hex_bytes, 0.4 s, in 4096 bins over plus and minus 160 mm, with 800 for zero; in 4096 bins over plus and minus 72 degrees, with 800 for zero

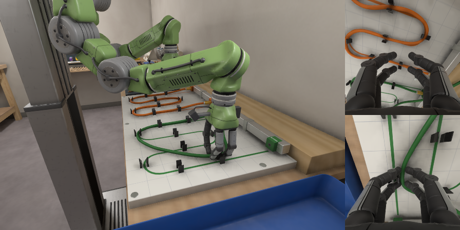R 118 315 446, -4 100 -1, -26 0 96, 7, tips 19 -9 149, 18 13 148, -18 12 149, -18 -11 149. L -9 225 875, 0 100 0, 86 0 51, 24, tips 19 20 147, 18 -20 146, -18 -20 147, -18 20 147. Base. Camera 299, -1 40 92, 100 3 0

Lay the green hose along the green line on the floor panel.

8018116E97F88AD800FFF7FF8C078B8006EA7578006DA74F800916757800800800800800800CF8800800800800800800800800800800800800800800800
